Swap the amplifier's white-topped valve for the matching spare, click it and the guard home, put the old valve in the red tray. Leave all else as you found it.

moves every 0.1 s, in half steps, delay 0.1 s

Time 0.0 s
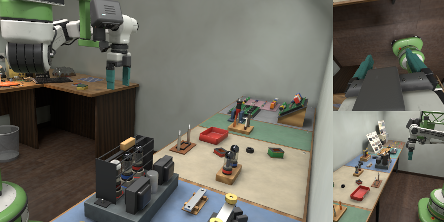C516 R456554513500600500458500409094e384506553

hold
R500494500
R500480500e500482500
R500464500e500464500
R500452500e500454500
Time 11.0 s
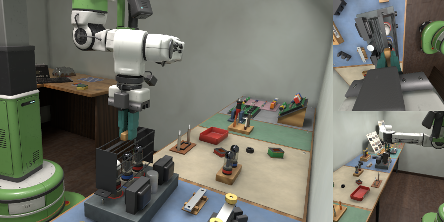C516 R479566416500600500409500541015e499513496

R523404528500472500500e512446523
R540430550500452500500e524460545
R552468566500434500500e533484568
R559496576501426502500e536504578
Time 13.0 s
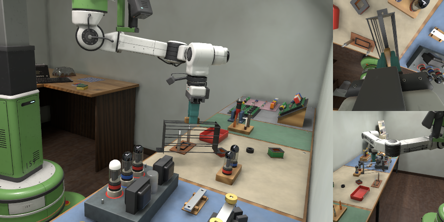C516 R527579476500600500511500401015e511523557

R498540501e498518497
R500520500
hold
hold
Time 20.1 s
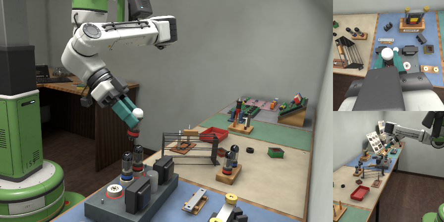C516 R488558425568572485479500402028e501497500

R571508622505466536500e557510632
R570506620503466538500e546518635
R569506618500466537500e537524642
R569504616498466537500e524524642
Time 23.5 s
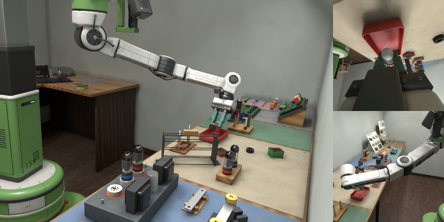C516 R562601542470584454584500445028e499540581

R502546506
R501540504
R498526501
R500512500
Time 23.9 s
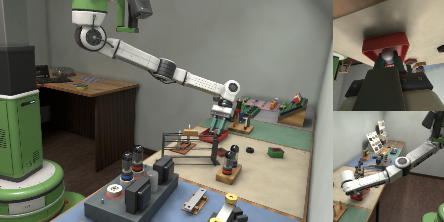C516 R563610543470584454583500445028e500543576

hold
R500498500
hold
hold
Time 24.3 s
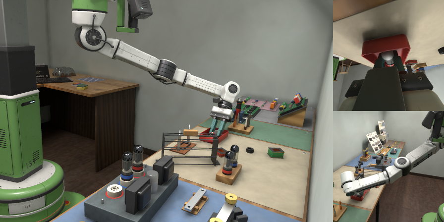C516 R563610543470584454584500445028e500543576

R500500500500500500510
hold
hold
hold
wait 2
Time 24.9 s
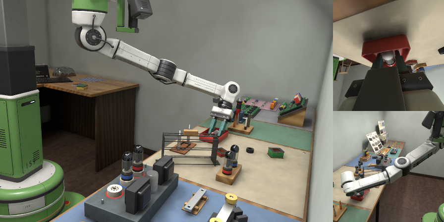C516 R563610543470584454583500445038e500543576

hold
hold
R500496500500500500503
R500480500
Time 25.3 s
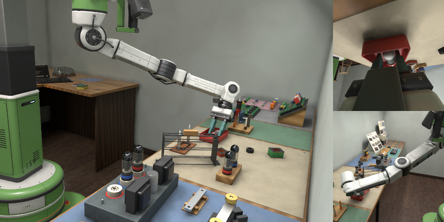C516 R563610543470584454583500445041e500543576

R500460500
R499428498
R498402487502506499500e500458533
R496394461506518495500e512446513
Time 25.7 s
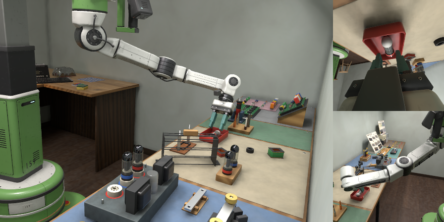C516 R563596542470584455583500444041e499538582

R491406432510534493500e527442482
R488438401512546489500
R488470381514556485500
R490492373514560482500
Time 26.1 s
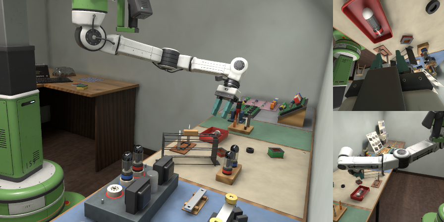C516 R561582526466589470565500424041e504529578

R491500372512560479500
R491502372509560478500e526476398
R493502370506562478500e519472396
R495502369503560478500
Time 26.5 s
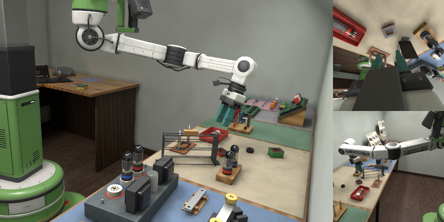C516 R559582495473596495520500402041e511523551

R496500368502560476500
R495500366499560476500
R496500371495558476500
R497500385493552480500e488486414
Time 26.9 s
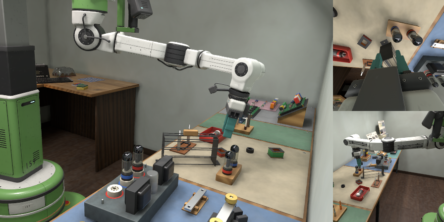C516 R558582470488599503481500402041e511520534

R497500402492542483500
R497500430496530488500
R498498454497520492500
R499498478
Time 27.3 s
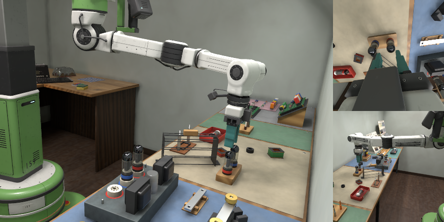C516 R557583451499600501452500412041e508518516

R501498494499502498500
R500500500
hold
hold
hold
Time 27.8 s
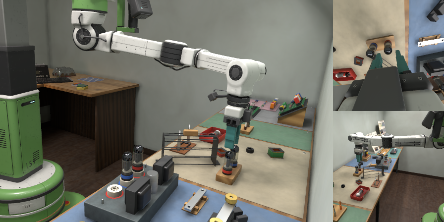C516 R557583450500600500452500412041e508518515

hold
hold
hold
R500498503
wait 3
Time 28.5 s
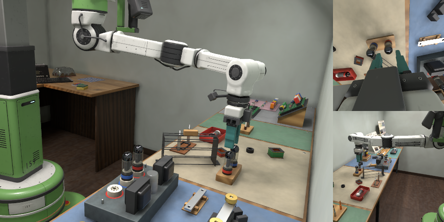C516 R557582450500600500452500412041e508518516

R500516500
R500534500
R500554500
R501562502
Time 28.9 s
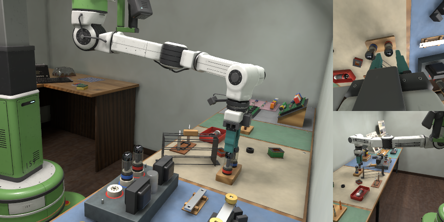C516 R557589450500600500452500412041e507522515

R501554502
R500538503
R498518501
hold
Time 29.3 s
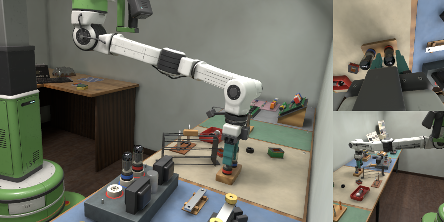C516 R558598451500600500452500412041e506527514

hold
hold
R500498500500500500460
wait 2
R500500500
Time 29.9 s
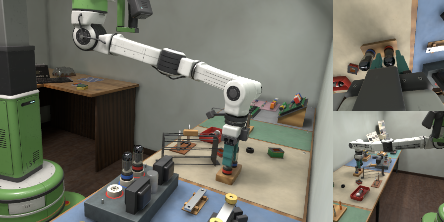C516 R558598450500600500452500412033e506527514

hold
hold
hold
hold
R500482500
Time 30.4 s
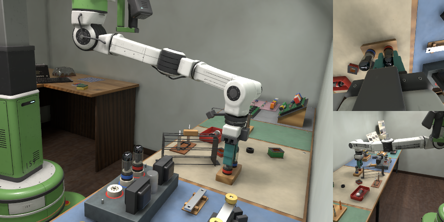C516 R558598450500600500452500412028e506527513

R500462500
R500432500e509462516
R498410501e512448519
R496384498e511436514
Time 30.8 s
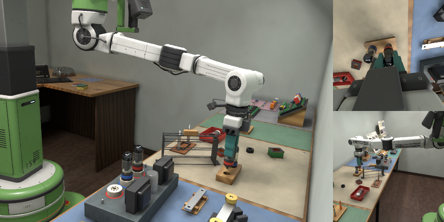C516 R558585451500600500452500412028e508519516

R486376491
R455388474500498500500
R423414458
R398452444500498500500
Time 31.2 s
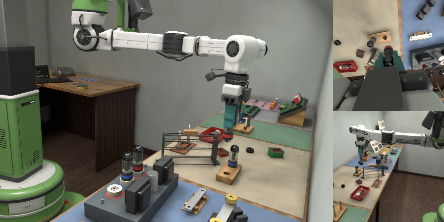C516 R549562445501600500453500412028e509508518

R385482436e496494481
R380498433501496502500e489498468
R380498433e486498461
R380500433498498501500e484504455
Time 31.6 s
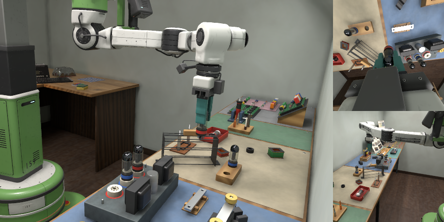C516 R527560433501600500455501411028e508507514

R381498431498496501500e478502444
R382500433e473504438
R382498433500498500500e467500432
R381500434500498500500e462500429
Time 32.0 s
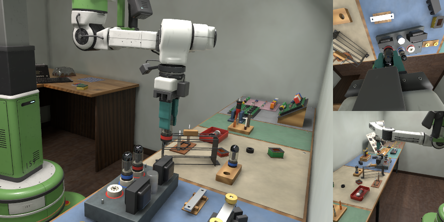C516 R501560419500600500456500410028e503508503

R384510435500496500500e456508428
R394534439e455514434
R411566452500498500500
R444582469
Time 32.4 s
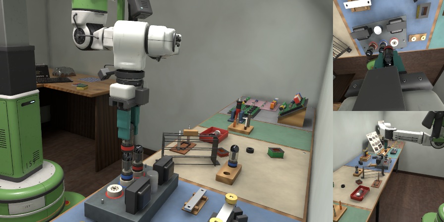C516 R478565405500600500458500409028e494509488

R476584485
R495568496
R500544500
R501520502
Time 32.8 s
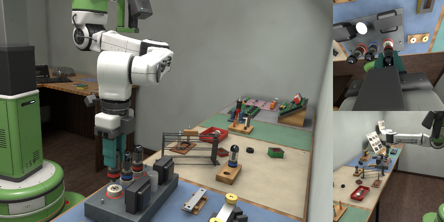C516 R473581402500600500459500409028e490518483

hold
hold
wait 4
R500502500
R502506499
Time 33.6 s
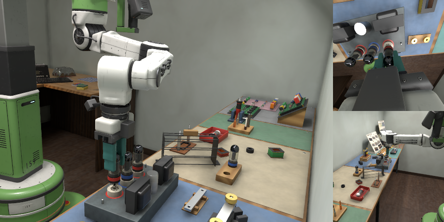C516 R473583403500600500459500409028e490520483

R503510500
R501510502
R500510500
R500510500
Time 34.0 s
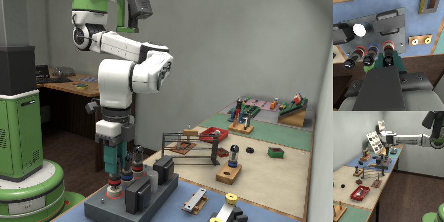C516 R473585403500600500459500409028e490521483

R500510500
R500508500
R500508500
R500510500
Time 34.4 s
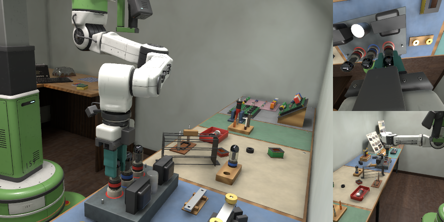C516 R473587402500600500459500409028e489523483

R500510500e499498498
hold
hold
hold
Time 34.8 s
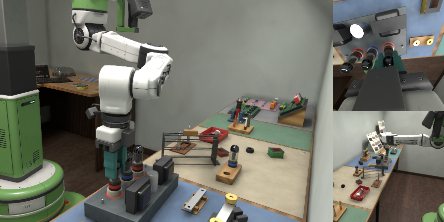C516 R473588402500600500459500409028e489522483

R500510500
R500516500
R500522500
R500528500
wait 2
R500514500
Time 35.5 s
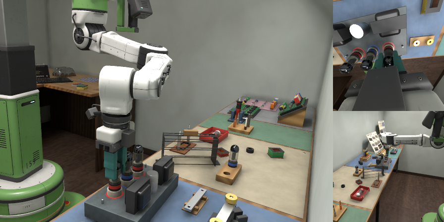C516 R473588402500600500459500409028e489522483

R500504500
R500498500
R500496500
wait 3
R500498500500500500510
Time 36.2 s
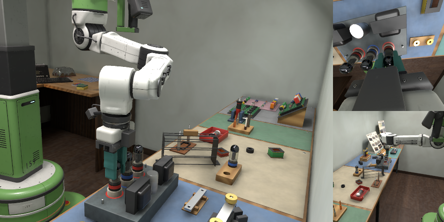C516 R473588402500600500458500409028e489523483

R500498500500500500509
hold
hold
R500500500
hold
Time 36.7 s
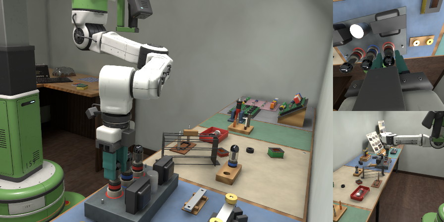C516 R473588402500600500459500409037e489522483

hold
hold
R500484500
R500464500
R501436502
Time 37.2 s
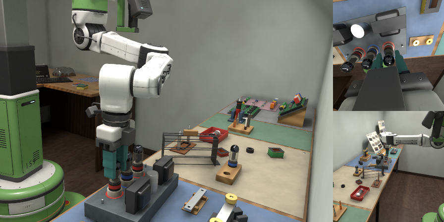C516 R473585402500600500459500409037e490521483

R506420511e514452509
R527428540500492500500
R554452572500484500500
R569480593500480500500
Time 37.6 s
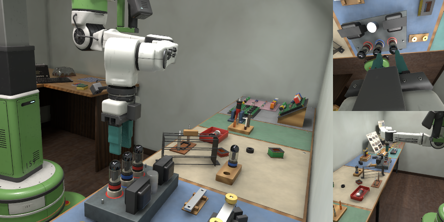C516 R477571408500600500462500407037e493514487

R573498601500480500500e557502600
R574506602500478500500e549504603
R574506602501478502500e542504606
R572506603501478502500e535502606
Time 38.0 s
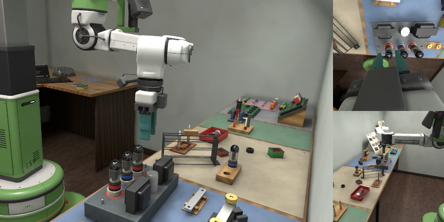C516 R495571432500600499479499402037e508514514

R572506603500480500500
R574504602500480500500
R574504602501478502500
R573506600503478500500e506498598
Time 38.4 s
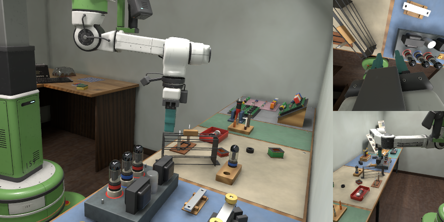C516 R511572454500600499495499400037e512516537

R571504594502480499500
R561504582500484500500
R549504568500486500500
R534502549502490499500
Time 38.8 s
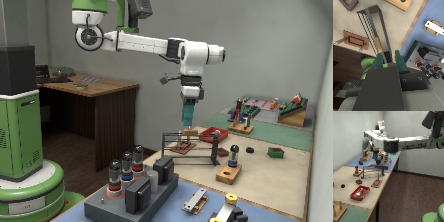C516 R523573470500600499506499400037e512516551

R521500532502494499500
R511500514500496500500
hold
hold
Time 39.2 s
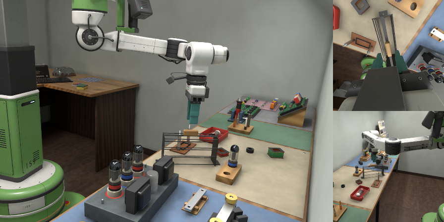C516 R527573476500600499511499401037e511517558

hold
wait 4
R499500498
hold
hold
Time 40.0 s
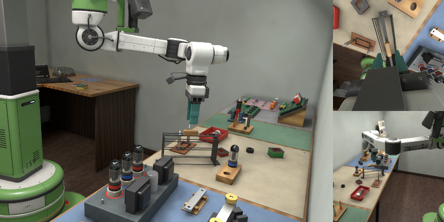C516 R527573476500600500511500401037e511517558

hold
R500512500500500500491e500500500
R500526500e499510498
R500542500e499518498
R499552498
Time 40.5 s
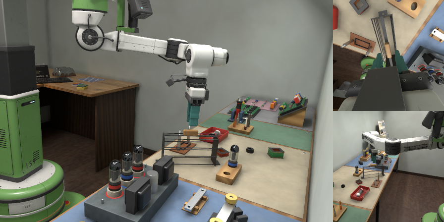C516 R527576476500600500511500401037e511518557

R499544498
R498528501
R498514501
R500504500
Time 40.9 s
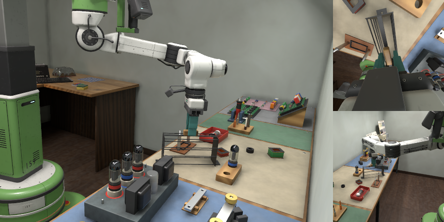C516 R527586476500600500511500401028e511523557

hold
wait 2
R500500500500500500472
hold
hold
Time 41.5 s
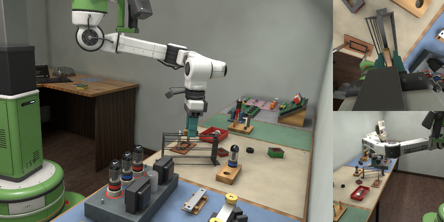C516 R527586476500600500511500401026e511523557

hold
hold
R498498501
hold
hold
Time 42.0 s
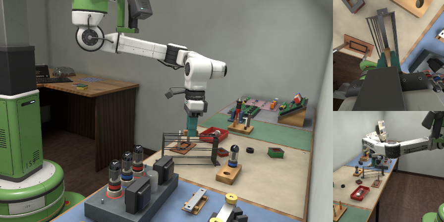C516 R527586476500600500511500401015e511523557

hold
R500480500
R500458500
R500424500
R499396498500502500500e506438495
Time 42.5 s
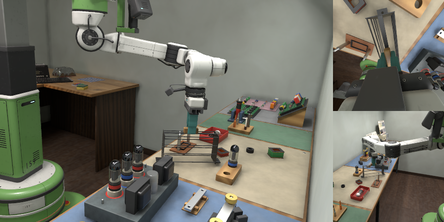C516 R527580476500600500511500401015e511519557

R493376490500508500500e506426488
R483372478500520500500
R466390455500544500500
R449418436500564500500e503454438
